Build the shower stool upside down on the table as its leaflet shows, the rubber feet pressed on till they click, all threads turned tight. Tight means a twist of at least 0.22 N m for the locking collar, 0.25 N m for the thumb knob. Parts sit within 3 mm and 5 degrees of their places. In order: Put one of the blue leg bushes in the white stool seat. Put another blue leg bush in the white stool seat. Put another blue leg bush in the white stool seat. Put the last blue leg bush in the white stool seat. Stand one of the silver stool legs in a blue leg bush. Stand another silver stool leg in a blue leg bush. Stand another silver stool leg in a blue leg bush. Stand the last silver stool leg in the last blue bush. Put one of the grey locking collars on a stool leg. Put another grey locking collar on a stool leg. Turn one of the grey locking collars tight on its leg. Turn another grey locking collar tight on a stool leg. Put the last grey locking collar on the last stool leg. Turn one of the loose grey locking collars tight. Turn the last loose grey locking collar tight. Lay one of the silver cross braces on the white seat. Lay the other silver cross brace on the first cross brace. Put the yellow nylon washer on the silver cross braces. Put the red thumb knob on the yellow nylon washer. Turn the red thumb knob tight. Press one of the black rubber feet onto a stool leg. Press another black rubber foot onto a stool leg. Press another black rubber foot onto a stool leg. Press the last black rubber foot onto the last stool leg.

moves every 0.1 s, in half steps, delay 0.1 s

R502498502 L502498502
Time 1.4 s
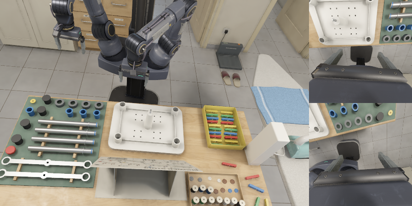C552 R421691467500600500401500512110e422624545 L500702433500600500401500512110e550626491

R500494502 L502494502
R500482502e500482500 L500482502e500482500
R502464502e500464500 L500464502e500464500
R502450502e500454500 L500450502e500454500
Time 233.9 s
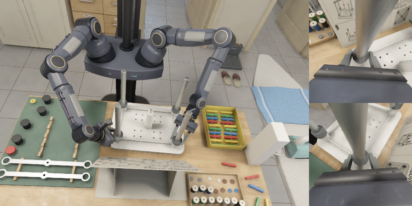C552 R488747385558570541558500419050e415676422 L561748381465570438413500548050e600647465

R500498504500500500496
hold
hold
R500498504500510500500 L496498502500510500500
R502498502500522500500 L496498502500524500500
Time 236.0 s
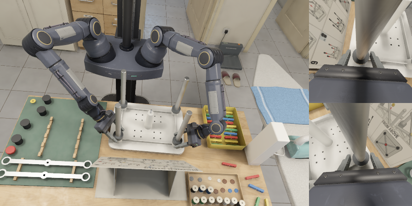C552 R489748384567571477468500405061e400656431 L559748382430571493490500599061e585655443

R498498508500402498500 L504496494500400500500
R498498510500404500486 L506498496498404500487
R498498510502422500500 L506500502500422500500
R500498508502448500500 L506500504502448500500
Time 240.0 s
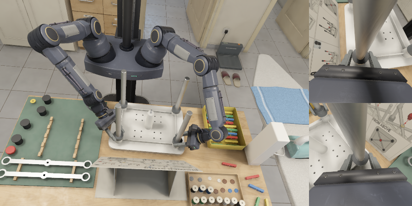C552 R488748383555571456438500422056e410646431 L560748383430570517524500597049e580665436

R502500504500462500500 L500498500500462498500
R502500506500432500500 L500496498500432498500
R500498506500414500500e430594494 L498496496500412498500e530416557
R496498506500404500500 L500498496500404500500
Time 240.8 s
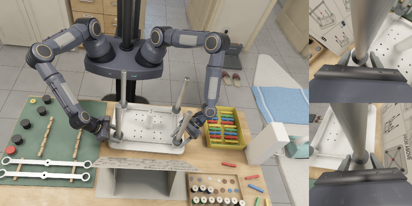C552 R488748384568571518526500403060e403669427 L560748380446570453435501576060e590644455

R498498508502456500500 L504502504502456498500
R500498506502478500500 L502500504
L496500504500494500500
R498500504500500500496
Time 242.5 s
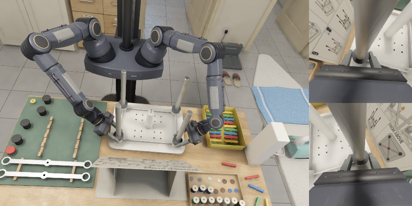C552 R489748383567570478468500405050e399657431 L560748382430571492489499599050e584654443

R496500500500550500500 L498500502498550500500
R496500500500530500500 L498500500498530498500
R498498502500500500500 L498500500498502498500
R502498502500472500500 L496500498498474500500
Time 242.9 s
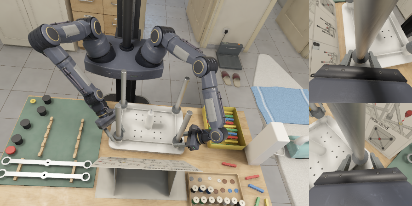C552 R488748383554570454435500424061e410647431 L560748383432570520527499596050e579666436

R502498504500442500500 L498498498498442500500e525438537
R502498506500418500500e432578496 L498496496498418500500
R498498508500406500500 L500496496500406500500
R498498508500400500500 L502496496500400500500
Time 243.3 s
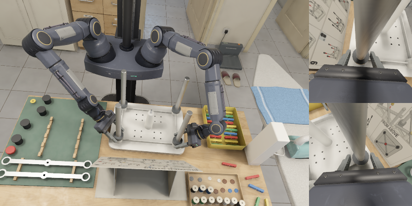C552 R489748383566571476466500406061e400656431 L560749382429571494491500600061e584655442

R496500508500402500500 L504496496500400500500
R498498508500408500486 L504498496498406500486
R498498508500422500500 L506500500500422500500
R500498508502444500500 L506502504502446498500
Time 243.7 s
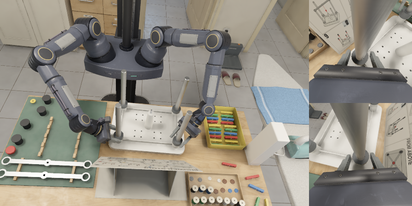C552 R488748384566571524535499406061e405672425 L560748380450570448428500570061e591643456

R500498508502470500500 L502498504502472500500e535522533
L498498504500490500500e514512512
hold
R500498504500500500500 L498498502500500500496
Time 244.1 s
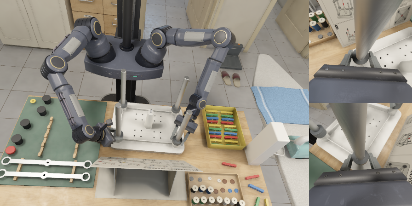C552 R488748385558570541558500419050e415677422 L561748381466571438413500549050e599646464

R500498504500500500495
hold
hold
R500498504500506500500 L498500502500504500500
R500498504500514500500 L498500502500512500500
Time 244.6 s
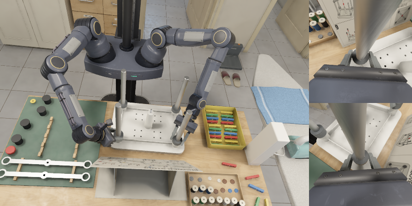C552 R488748385558571541558500419049e415677422 L561748381466571438413500549050e599646464

R500498502500524500500 L496500502500520500500
R502498502500534500500 L496498502500528500500
R502498500500548500500 L496498502500540500500
R502500500500556500500 L496498502500548500500
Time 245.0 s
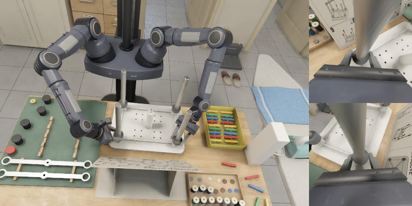C552 R488748385565571529541500409049e408674424 L561748381455571445422500563050e592642458

R500500498500566500500 L494498502500556500500
R500498498500570500500 L496498504500558500500
R500498498500576500500 L496498504500564500500
R500500498500578500500 L496498506498568500500e479546451
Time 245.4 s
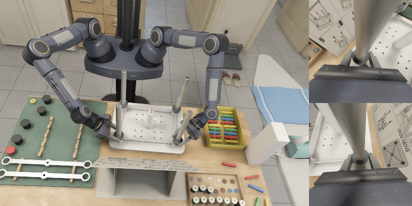C552 R489748384571571494492500400049e398665430 L560748381437571467453500588050e587645451

R498500496500576500500 L496498506498568500505
R496498496500578500500 L496498506500566500500
R494498494500572500500 L498500506500560500500
R494498494500566500500 L500500506500554500500
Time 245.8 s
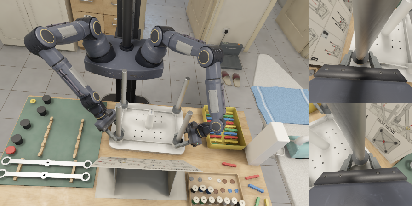C552 R489748384558570459442500418050e405651431 L560748382429570499498500600050e583655442

R492498494500556500500 L500500508498546500500
R492498494500548502500 L496500508500538500500
R492496496500534500500 L496500506500528500500
R494496496498522500500 L498500506500520500500
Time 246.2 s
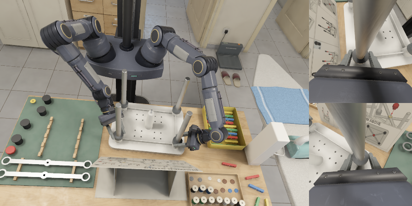C552 R488748383539571442417500444050e422641431 L560748382431570519526500597050e579665436

hold
hold
hold
R496496494500506500519 L496500506500504500519
hold
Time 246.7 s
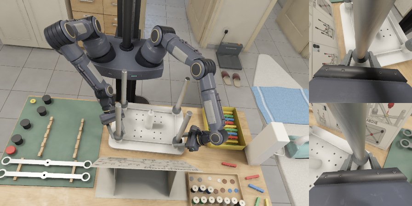C552 R488748383536571440414500448049e426640431 L560748382433570522531500595050e578668434

hold
hold
hold
hold
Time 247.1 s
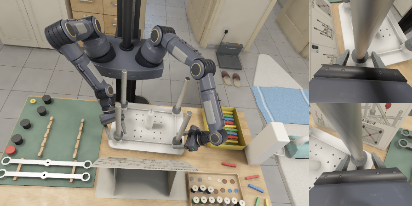C552 R487748382535571439413500450068e427640431 L560748383433570523532500595069e577668434

hold
hold
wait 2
R500500502
hold
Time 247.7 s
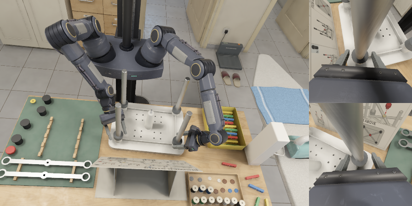C552 R487748382535571439413500451068e427640431 L560748383433570523533500594069e577668434

R500498502
hold
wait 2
R485492526 L500480500498494496500
R465484547500498500472 L506458498498488494497
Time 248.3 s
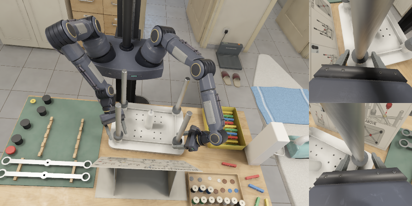C552 R488748382535571439413500450068e427640431 L560748383433570523533500594069e577668434

R430482556506492502500e429474528 L524436501496474490500
R398488549512486506500e405468541 L542426505498458486500
R373494534514482508500e386474553 L559410524498446484500
R361498520514480506500 L565400546500444484500
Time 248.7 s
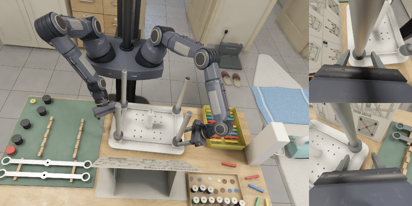C552 R475745392536574443416500446068e415635437 L565738383435575510515500599066e580653440

R362500512512480504500 L562400564503444482500
R358500510510482506500 L560400572505444480500
R358500510512484506500 L558402580509446478500
R358500508512486506500 L559406584513448476500
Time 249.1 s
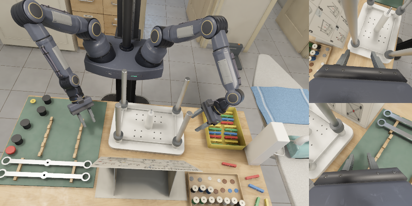C552 R446745396540580455424502435040e389633451 L579717394446583486474499596066e580626462

R358502506514488508500 L562408584515452474500
R358502508514488510500 L565408586519454473500
R360502508516490512500 L568406584523456471500
R360502506516492514500e488500516 L568408580527458471500
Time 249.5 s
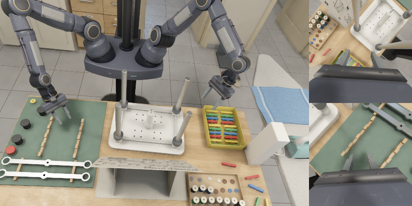C552 R416746398539586467431504428040e374636465 L592697411470593479440499580066e571609483

R358502504517494519500e498500502 L566412570527460475500
R356502504517494523500 L560420562527464479500
R358504506517494525500 L547436545522470485500
R358504504515492526500 L535452531518474489500
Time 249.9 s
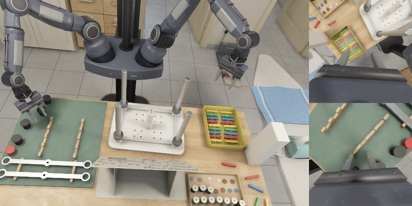C552 R386746400529594481434505425040e372637468 L606679426493599490419500559066e566604495

R358504504515490526500 L523470519514480492500
R362502504513490526500 L514484510510488494500
R380500502511490524500 L506494504504494498500
R402500501509490522500
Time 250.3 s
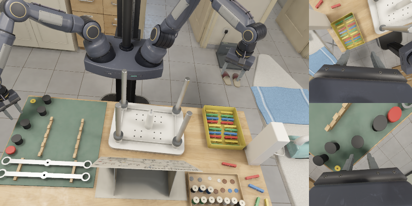C552 R356747401513599493439502421040e371642464 L611672430500600499411500546066e566604494

R432500500508492516500 L502500502500500500500
R458500501506494512500
R480500501504496508500
hold
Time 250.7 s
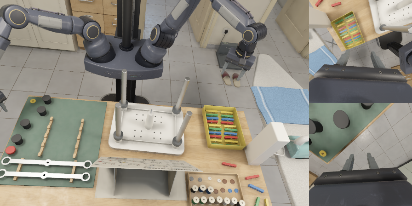C552 R340747401502600499443500418040e370647461 L611672430500600500411500545066e566604494

hold
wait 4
L502500502
R502498502
hold
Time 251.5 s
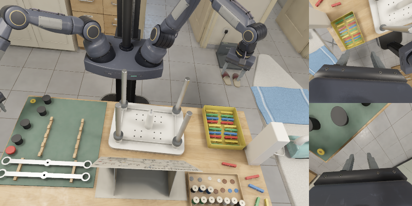C552 R340747401500600500444500417040e371647460 L611672430500600500411500545066e566604494

hold
B500500501
B499499507
B498497519
B496496532
